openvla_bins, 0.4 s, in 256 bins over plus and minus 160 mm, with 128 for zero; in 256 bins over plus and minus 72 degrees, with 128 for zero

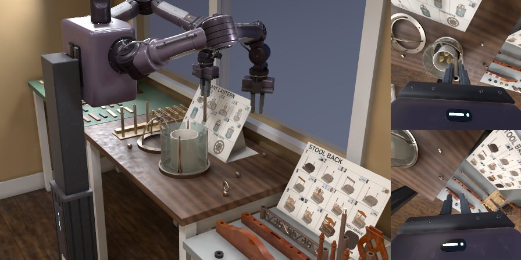R 224 -74 1813, 0 92 38, 97 9 -23, 18. L 41 -153 2076, -1 92 38, 72 27 -64, 13. Base. Camera 990, 0 -92 -38

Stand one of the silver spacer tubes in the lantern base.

128 128 128 128 128 128 41 137 142 117 128 127 128 0 128 128 128
